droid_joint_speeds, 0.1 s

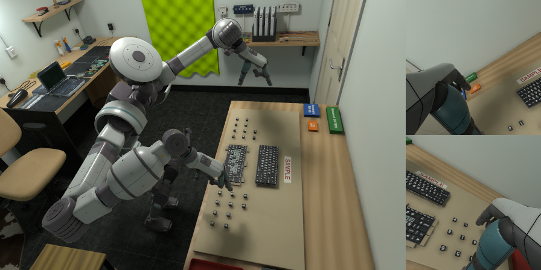R joints 91 88 -32 130 77 -84 50, 586 -415 139, -2 3 -100, 99 -15 -2, 83, tips 21 -14 152, 22 125 154, 9 54 93. L joints 149 39 -77 108 80 -97 68, 712 71 309, 0 0 -100, -100 0 0, 83, tips 22 14 152, 22 -126 154, 8 -54 93. Torso joints 271. Camera 779 -1048 964, -24 72 -65, 97 21 -11

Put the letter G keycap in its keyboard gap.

[0.24, -0.11, -0.32, 0.09, -0.18, -0.03, 0.08, 0.30, 0.000, 0.000, 0.000, 0.000, 0.000, 0.000, 0.000, 0.000, 0.000, -0.01, 0.00, -0.02, 0.01, -0.01, 0.02, 0.01, 0.30, 0.000, 0.000, 0.000, 0.000, 0.000, 0.000, 0.000, 0.000, 0.000, 0.011]
